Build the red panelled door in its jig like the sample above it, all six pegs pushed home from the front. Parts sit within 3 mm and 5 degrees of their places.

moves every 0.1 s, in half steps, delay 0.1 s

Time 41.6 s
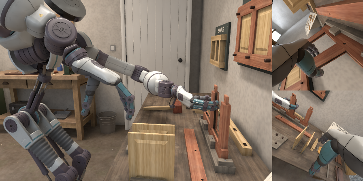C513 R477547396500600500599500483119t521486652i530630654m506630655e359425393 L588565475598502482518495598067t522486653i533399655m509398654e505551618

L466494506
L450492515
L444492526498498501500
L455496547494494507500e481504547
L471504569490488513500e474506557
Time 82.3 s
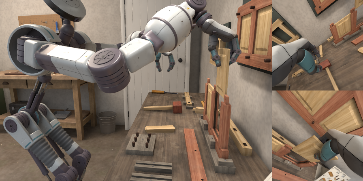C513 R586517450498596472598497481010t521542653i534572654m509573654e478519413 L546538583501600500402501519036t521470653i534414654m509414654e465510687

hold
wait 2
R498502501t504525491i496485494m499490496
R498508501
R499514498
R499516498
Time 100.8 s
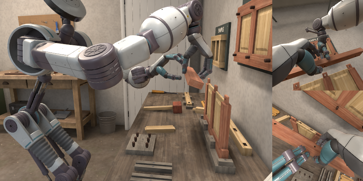C513 R561529473463592512591538486043t522529653i533593654m509592654e473514405 L554531488576532444466594508046t521475653i534409654m509409654e493561635

L532512478t500496500i500501500m500501500
L520508485t500493500i500504500m500505500
L510502493
L502500499t500495500i500504500m500505500
Lt500496500i500504500m500505500
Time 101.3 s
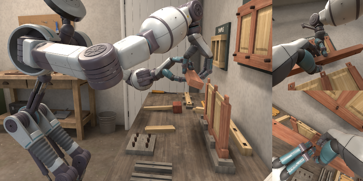C513 R561529473463592512591538486043t522529653i533593654m509592654e473514405 L560533484576532444467594508035t521468653i534413654m509414654e495562629

Lt500496500i500504500m500505500
Lt500496500i500504500m500505500
Lt500496500i500504500m500505500
Lt500496500i500504500m499500500
Lt500496500i500504500m500499500
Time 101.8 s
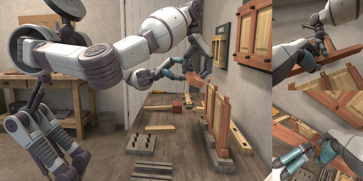C513 R561529473463592512591538486043t522529653i533593654m509592654e473514405 L560533484576532444467594508024t521463653i534418654m509420655e495562629

Lt500496500i500499500
Lt500500499i500501500m500501500
Lt501491497i499505498m500505498
Lt502481494i498512497m499510496
Lt503473491i498515496m499513495
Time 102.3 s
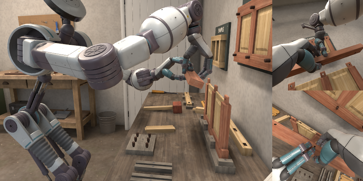C513 R561529473463592512591538486043t522529653i533593654m509592654e473514405 L560533484576532444467594508019t521459652i533420654m509420654e495562629

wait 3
Rt500519496i500491499m500490498
Rt500506499i500497500m500496500
Rt500499500i500501500m499500500
Rm500501500
Ri500501500
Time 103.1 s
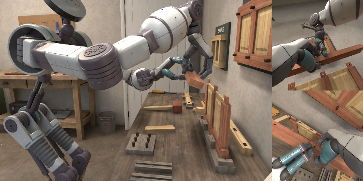C513 R561529473463592512591538486046t522527653i533595655m509594655e473514405 L560533484576532444467594508018t521459653i533420655m509420654e495562629

R500500500t500499500m500501500
Rt500497500i500502500m500502499
Rt500490500i500506500m500506499
Rt500487500i500511499m500511499
Rt500489500i500509500m500509500
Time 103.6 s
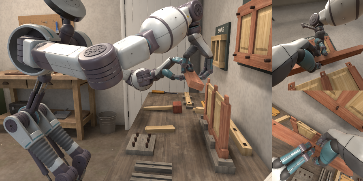C513 R561529473463592512591538486057t522522653i533599655m509599654e473514405 L560533484576532444467594508018t521459653i533421655m509420654e495562629

Ri500504500m500504500
Ri500499500m500499500 L500498500
Ri500497500
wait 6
R500498500
R502494499
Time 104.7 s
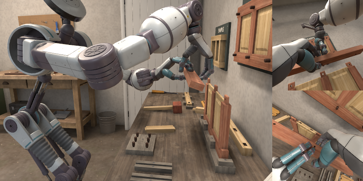C513 R561529473463592512591538486070t521513653i533603655m509604654e473514405 L560533484576532444467594508018t521459653i533421655m509420654e495562629

R507478497e502474499
R514462496e504450500
R521446493e509444507
R523440492e515454515
R523440488
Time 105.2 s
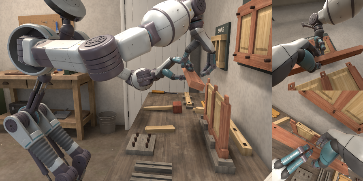C513 R563522472463592512591538486070t521513653i533603655m509604654e474506406 L560533484576532444467594508018t521459653i533421655m509420654e495562629

R521440482
R514446457e493456494
R507452430e476444473
R501456404e467458464
R498462399e471474469
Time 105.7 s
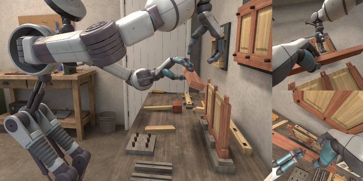C513 R568507462463592512591538486070t522513653i533603655m509604654e472493404 L560533484576532444467594508018t521459653i533421655m509420654e495562629

R498470414
R499480437
R499490468
R500494489
hold
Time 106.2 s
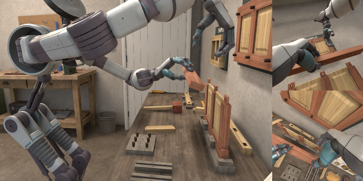C513 R567502445463592512591538486070t521513653i533603655m509604654e469491400 L560533484576532444467594509018t521459653i533421655m509420654e495562629

hold
hold
hold
R492502491 L504496500500500504500
R480504478 L510492498501500513500e515478500
R462510455 L518486497503500523500e525460498
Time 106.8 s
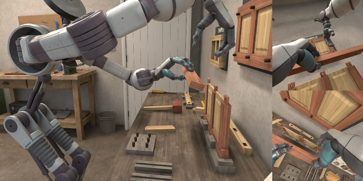C513 R567502444463592512591538486070t522513653i533603655m509604654e467492399 L561533484576534444465593508018t521459653i533421655m509420654e496561629

R446516440 L524484494504500531500e533448495
R434520426 L529480492505500537500e535440491
R428524422 L529480492506500541500e537434489
R427524420 L530478494506500541500e536432487
R428526422 L531480496506500541500e534432488
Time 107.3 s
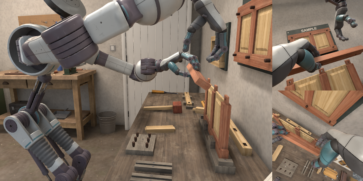C513 R553506430464592512592538486070t522513653i533603655m509604654e454496387 L566530482564554446442580512018t521459653i533421655m509420654e503549627

R428524422 L533480495506500541500e532434484
R428524422 L534480494506500539500e530434479
R428526422 L534482492506500539500t503475491i498514495e527438478
R428524422 L534482494505500542500e524440475
R428524422 L534482494505500542500e523440473
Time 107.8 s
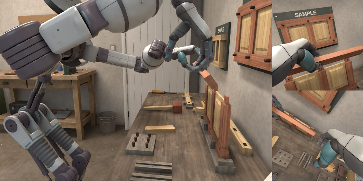C513 R535512410464592512592538486070t521513653i533603655m509604654e433501374 L574527481541576449418555515018t521459653i533421655m509420654e511533623

R428524422 L535482496506500541500
R431526425 L534484494506500539500
R435522430 L537482495506498539500
R451516447 L536486493506498539500
R467510464 L537488495505500537500
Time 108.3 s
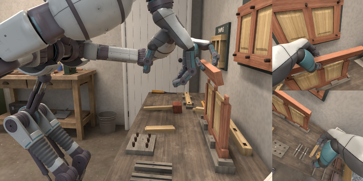C513 R515519389464592512592538486070t521513653i533603655m509604654e407504365 L582523479508588454403518517018t520459653i533421654m509420654e517518611

R484506483 L534498494504500529500
L533506497502500521500
L527512497
L519512498
L508508499500498500500
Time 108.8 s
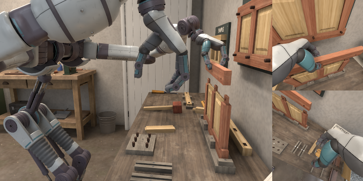C513 R513520386463592512591538486070t522513653i533603655m509604654e405504365 L590524478490589456402498517018t520459653i533421654m509420654e518516603

hold
hold
hold
L501506502501500497500
L503514501t505476491e500500504
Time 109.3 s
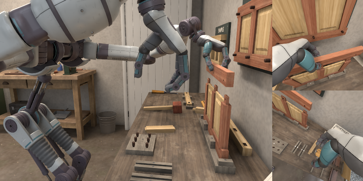C513 R512520386463592512591538486070t522513653i533603655m509604654e405504365 L590525478490589456401498517018t520459653i533421654m509420654e518516603

L501520502502500499500
L501522502504498498500
L501522502
L501518502502500499500
L501508502502500499500
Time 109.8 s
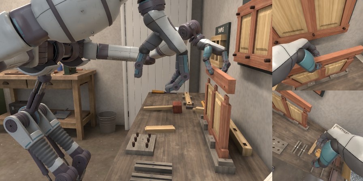C513 R513520386463592512591538486070t522513653i533603655m509604654e405504365 L591530478492590458401499516018t521459653i533421654m509421654e518517604

hold
hold
hold
hold
hold
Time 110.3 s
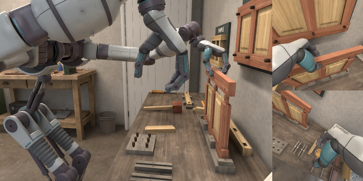C513 R513520386463592512591538486070t522513653i533603655m509604654e405504365 L591532479492591459401499516018t521459653i533421654m509421654e518517604

L500502500500502500500
L500506500
L500510500497502499500
L500510500
L499512503
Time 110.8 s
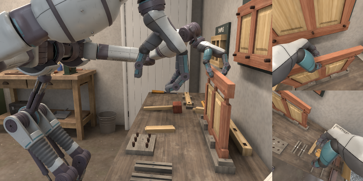C513 R513520386463592512591538486070t521513653i533603655m509604654e405504365 L591533478492591458401500517018t521459653i533421654m509421654e518519604

L499510503
L501512502
L500510500
L500512500498500501500
L500510500
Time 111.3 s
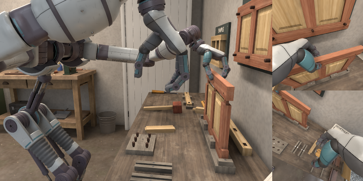C513 R513520386463592512591538486070t522513653i533603655m509604654e405504365 L591536478492590458402500517018t521459653i533421654m509421654e518521605

L501510502
L499506503
L498504501
L500500500
hold
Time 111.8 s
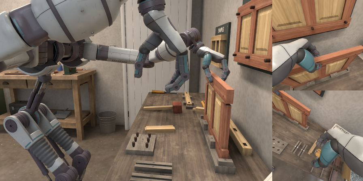C513 R513520386463592512591538486070t522513653i533603655m509604654e405504365 L591539479492590457401499517018t521459653i533421654m509421654e517523605

hold
L500502500498500501500
L498506501
L499512503
L501514502497500499500e499502507
L501514502e497506508
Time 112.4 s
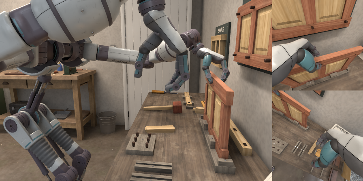C513 R513520386463592512591538486070t522513653i533603655m509604654e405504365 L591541479492590457401499517018t521459653i533421654m509421654e517524606

L498512501e498508505
Re497494499 L498512501498500501500e498510501
L500510500e499506503
L500508500
hold
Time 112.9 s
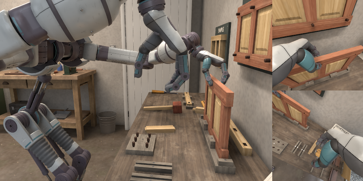C513 R512520386463592512591538486070t521513653i533603655m509604654e405503364 L591543479492589455401500517018t521459653i533421654m509421654e516525607

hold
Lt502482494i499511496m500508497
L500508500t501494498i500504499m500503499
Lt500501500i500499500m500499500
hold
Li499499500m500499500
Lt500501500i500499500m500499500
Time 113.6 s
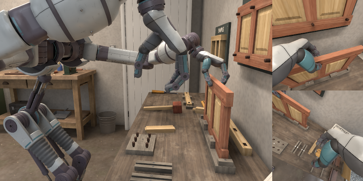C513 R512520386463592512591538486070t522513653i533603655m509604654e405503364 L591544479492589455401500517022t521461653i534419654m509419654e516525607

Lt500502500i500497500m500497500
Lt500509500i500493500m500493500
Lt500512500i500491500m500491500
Lt500509500i500494500m500494500
Li500498500m500498500
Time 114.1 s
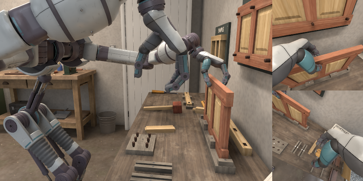C513 R512520386463592512591538486070t522513653i533603655m509604654e405503364 L591544479492589455401500517039t521471653i533411654m509411654e516525607

hold
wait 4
L500498500
L501490502
L501482508
L503468516
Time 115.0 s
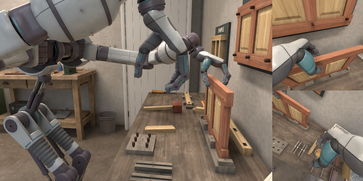C513 R513520386463592512591538486070t522513653i533603655m509604654e405503364 L591543479492589455401499517042t521473653i533411654m509411654e516525607

L504456524
L505444528
L506444530
L504452524e502470514
L503464518
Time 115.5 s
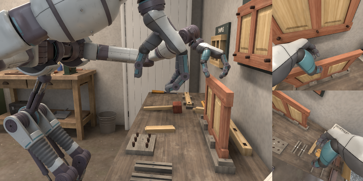C513 R512520386463592512591538486070t522513653i533603655m509604654e405503364 L592532485492589455401500517042t521473653i533411654m509411654e517520610

L501482508
L502494504
hold
hold
Lt500502501i500498501m500501500
Lt500510502i498488503m499510496
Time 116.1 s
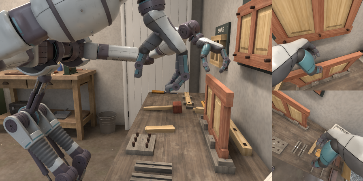C513 R513520386463592512591538486070t521513653i533603655m509604654e405503364 L592527487492589455401500517043t521473653i533410655m509411654e517517612

Lt500524502i495476502m498526475
Lt501530500i493471499m499534450
Lt501530497i492476497m500524450
Lt500520497i492484497m501509469
Li495490498m501500486
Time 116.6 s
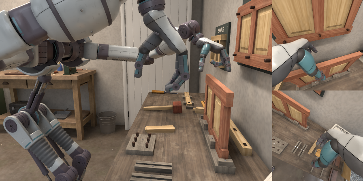C513 R513520386463592512591538486070t522513653i533603655m509604654e405503364 L592527487492589455401500517075t522507653i525377655m508446603e517517612

Lm501500494
Lm500500495
L496504500502502499500t500497501i499503501m500500498
L485508500504504498500t500494501i499507502
L465516500507506495500t500491501i500510502
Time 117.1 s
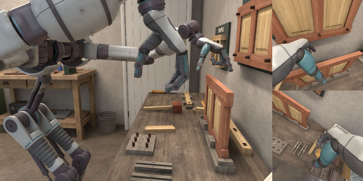C513 R513520386463592512591538486070t521513653i533603655m509604654e405503364 L591528487492590456402500518081t521511653i521374654m508446593e517517612

L445524499510508493500t500489501i500511501
L429530497513510490500t500489500i500510500
L422534496515512489500t500489500i500510500e492504523
L419536498516512491500t500490500i500510500e492502523
L419536499516512491500t500491499i500511496e493502520
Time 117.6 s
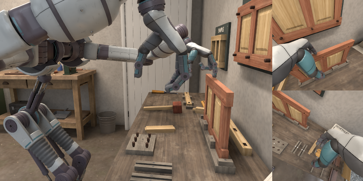C513 R513520386463592512591538486070t522513653i533603655m509604654e404503364 L574536487497594467404506527056t521494653i521391655m508446593e515519618

L419538498516512491500t501490494i501511490e495508515
L421536499516512491500t501489488i502510486e496506510
L422536496516512491500t502490483i503509484e497504508
L422538496518514490500i503509490e499502503
L421544494519516490500t501494491i502509495e501504497
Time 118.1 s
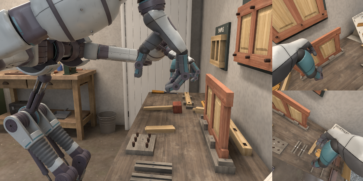C513 R513520386463592512591538486070t522513653i533603655m509604654e404503364 L556544488502598479407510536032t523479639i524408638m508446593e514521620

L423546493519516488500t500492496i501510499e501506493
L424546491519516488500t500490498i500506500e503504488
L425546493521514487500t500491499i500505500e505504481
L425546493521514487500i500502500e506504473
L425548493521516487500t500499500e506504473
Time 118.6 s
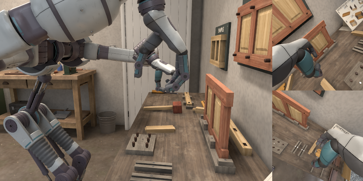C513 R513520386463592512591538486070t521513653i533603655m509604654e404503364 L537556487512599495415513550015t524467633i526418636m508446593e514522618

L427552492521516489500t501500500e508504468
L433550491521516489500t500498500
L437550490521516487500t501499499i501503499m500500499
L439550489521516487500t500499500i500501500
L439552489522516486500t500499500e509504450
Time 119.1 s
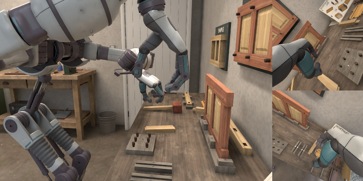C513 R513520386463592512591538486070t521513653i533603655m509604654e405503364 L520569486525596510424513564012t524465633i526420635m508446593e516524610

L441552488522516486500i500499500e509506449
R500500500 L445550489521516487500i500499500m500500501e506506447
L454550489519514488500e505508450
L463546490519514488500
L469546487519514488500
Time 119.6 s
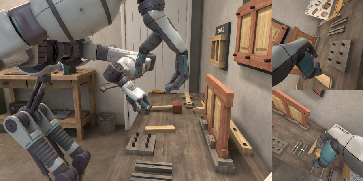C513 R512520386463592512591538486070t522513653i533603655m509604654e404503364 L507583483540589523436508577011t524464633i526419635m508446593e518526595

L473544488517514489500
L474544489517514489500
L474542489517512489500e501502452
L476542489517512489500
L480534489514510492500
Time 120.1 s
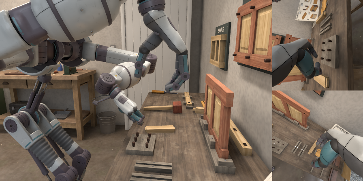C513 R513520386463592512591538486070t521513653i533603655m509604654e405503365 L501594481552580531446502584011t524464633i526419635m508446593e518528582

L486526493510508493500
L492514497
L496506500502502499500
hold
hold
hold
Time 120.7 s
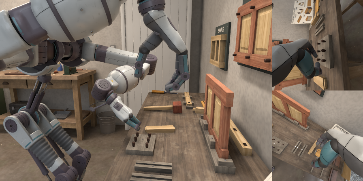C513 R513520386463592512591538486070t522513653i533603655m509604654e405503364 L499597480556577533450500586011t524464633i526419635m508446593e517529578

L504512500
L508524499
L511534500503500501500e497510499
L508536499t500499500i500502500e499506498
L506534498t500496500i500505500e497512499
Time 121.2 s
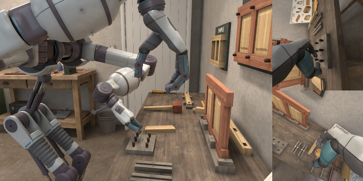C513 R513520386463592512591538486070t522513653i533603655m509604654e404503364 L501603480555576534450499586011t524464633i526420635m508446593e517531578

L500528500
L500516500t500496500i501505500
Li501505500
L500502500t500498500i501505500
Lt500497500i500505500
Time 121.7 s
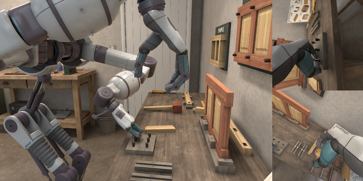C513 R513520386463592512591538486070t522513653i533603655m509604654e405503364 L501607480555576533450499586002t524459633i527427635m508446593e516534578

Lt500497500i500505500
Lt500496500i500505500
Lt500501500i500501500
L500498500t500498498i500502498m500500499
L501494502t501496497i501504497m500501496
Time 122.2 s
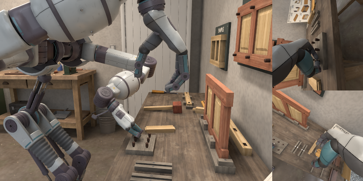C513 R512520386463592512591538486070t522513653i533603655m509604654e404503364 L501607480555576533450499586000t524458634i527431636m508446593e516534578

L501484502t501493497i501506497
L500468500m500500496
L502452499m500500496e506472499
L502452499m500500496e508468499
L500462500t501493497m500500496
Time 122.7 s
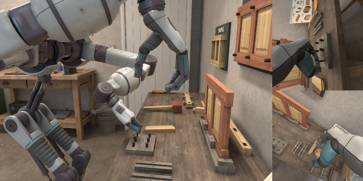C513 R513520386463592512591538486070t522513653i533603655m509604654e405503364 L501599480555576533450499586000t524458633i527431636m509446587e517531579

L500478500m500500496
hold
Li501507496m500500496
hold
L499500498t501492497i502508496m500499497
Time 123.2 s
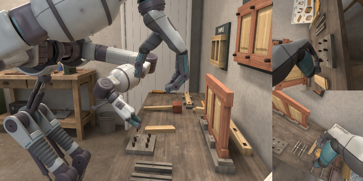C513 R513520386463592512591538486070t521513653i533603655m509604654e405503364 L501595480555577533450499586000t524458633i527431636m509446582e518527579

L502496495496498500500t501490496i502510495
L507492491490494502500t501489495m500498498
L513488484482486503500t502488495
L518482475476482506500i502510494
L520478470472480505500e495518504
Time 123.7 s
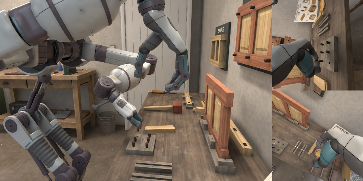C513 R513520386463592512591538486070t522513653i533603655m509604654e405503364 L503593476551581529443507582000t524458634i528431636m509444578e517531580

L522476469469478504500
L522476469467478505500
L522478469468478507500
L522478471467478505500e492528501
L522478471469478504500e492526497
